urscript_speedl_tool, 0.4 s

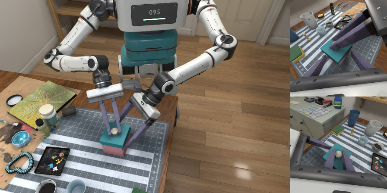R -119 655 452, 23 68 -69, -96 5 -26, 27. L -92 702 472, -61 70 -36, -51 0 86, 104. Base. Camera 767, 0 72 69, 100 1 0

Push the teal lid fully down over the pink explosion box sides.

speedl(in_tool([-0.014, -0.001, 0.014, -0.07, -0.07, -0.08]), a=5) # right
rq_move(255) # right
speedl(in_tool([-0.045, -0.001, -0.075, 0.00, 0.00, 0.00]), a=5) # left
rq_move(25) # left
set_base([0.000, 0.000, 0.000])
